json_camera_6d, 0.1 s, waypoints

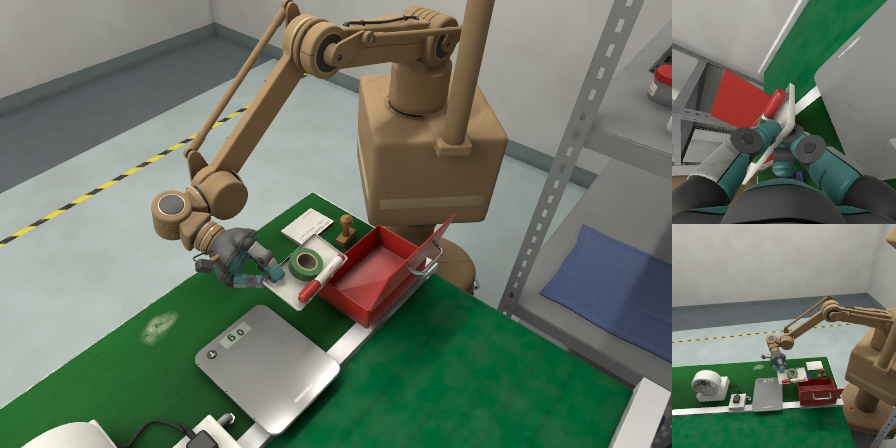R -114 94 867, 86 50 -9, -29 62 73, 0, tips 0 -14 120, 7 4 119, -8 5 119. Camera 783, 0 -73 -68
{"arm": {"position": [-0.114, 0.094, 0.867], "rotation": [-0.420, 0.601, -0.680, -0.292, 0.620, 0.728], "gripper": 0.000, "thumb": [0.000, -0.014, 0.120], "index": [0.007, 0.004, 0.119], "middle": [-0.008, 0.005, 0.119]}}

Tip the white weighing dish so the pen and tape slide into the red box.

{"arm": {"position": [-0.064, 0.073, 0.875], "rotation": [-0.419, 0.504, -0.755, -0.379, 0.659, 0.650], "gripper": 0.008, "thumb": [0.000, 0.009, 0.101], "index": [-0.015, -0.008, 0.096], "middle": [0.016, -0.008, 0.093]}}
